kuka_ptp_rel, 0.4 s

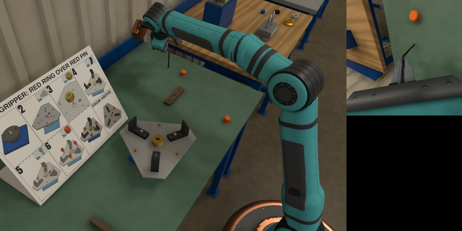R joints -11 20 79 -27 72 -16, 900 59 98, 26 -40 -88, -48 74 -47, 5. Base. Camera 4 715 832, 54 -45 -72, -57 -82 8

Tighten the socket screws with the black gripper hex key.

PTP_REL {A1 3.98, A2 2.71, A3 -5.83, A4 16.03, A5 8.11, A6 -7.90}
GRIP(5.7)
